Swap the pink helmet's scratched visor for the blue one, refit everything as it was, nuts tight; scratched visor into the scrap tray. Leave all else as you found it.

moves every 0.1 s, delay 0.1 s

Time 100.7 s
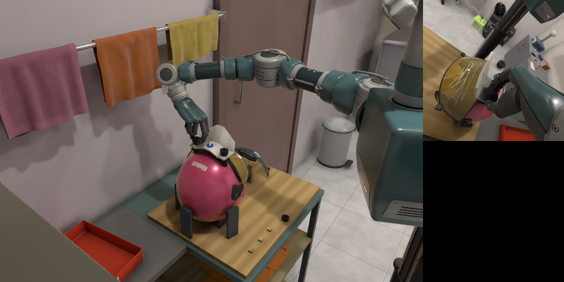C530 R489640497499600500582500443019t514531624i524563625m507567625r490543556l478542551e545580500

Rt499508498
Rt500510497i499497499m500492497
Rt500513497i499495499m500490497
R500499498
Rt500511497m500491497
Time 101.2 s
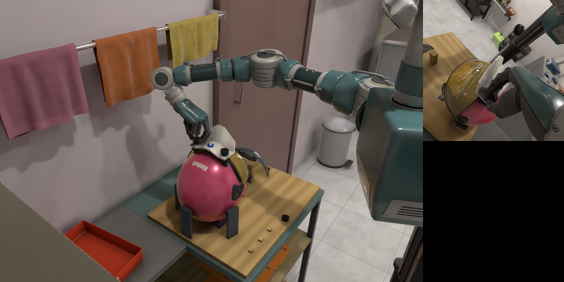C530 R489640498500600500592500460019t514531624i523563625m506567625r490543556l478542551e543580498

Rt500505498i500498499m500496498e498493498
R501497499500502500500t500499500i500500499m500500499
Rt500499500i500501500m500501500
R501497498500504500500t500498500i500502500m500501500
R501498498500518500500t500497500i500502500m500501500
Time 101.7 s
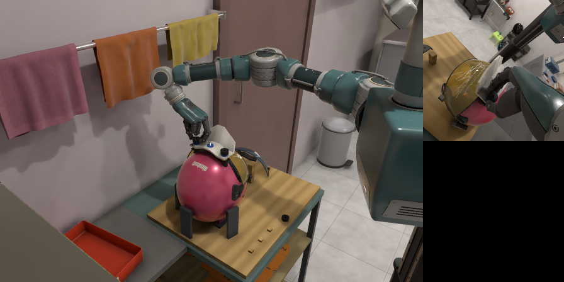C530 R489640498500600500591499458022t514530624i524564625m506569625r490543556l478542551e543579498

R502499498500539500500t500496500i500503500m500502500
R503499499500552500500e524501520
R503499499500556500500t500499500m500501499
R502499498499557501500m500500499
R502500497499557501500i499499500m500499500
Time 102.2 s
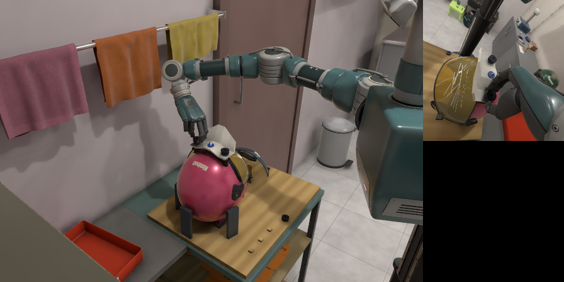C530 R489639498501600501547500412029t514526624i524568625m507572625r490543556l478542551e553580505

R502498497499557501500
R502498497499557500500
R502499497499556500500t500498500i500501500r500499502l500499501
R502499497500554501500
R501499497500550501500t501498500i500502500r500497504l501498505
